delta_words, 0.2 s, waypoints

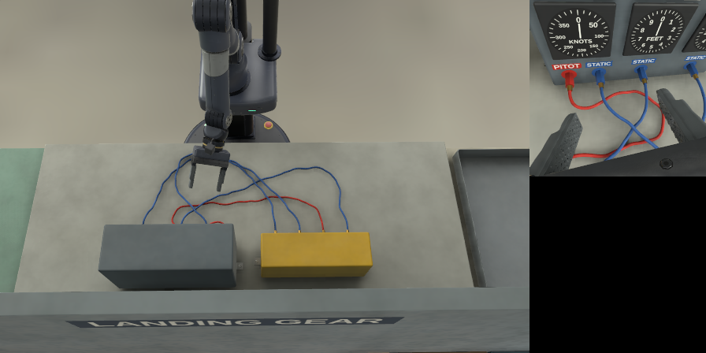R -175 1379 629, -21 62 -76, -94 -34 -2, 80. Base. Camera 1547, 1 90 43, 100 -1 0

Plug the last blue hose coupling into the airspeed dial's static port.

done
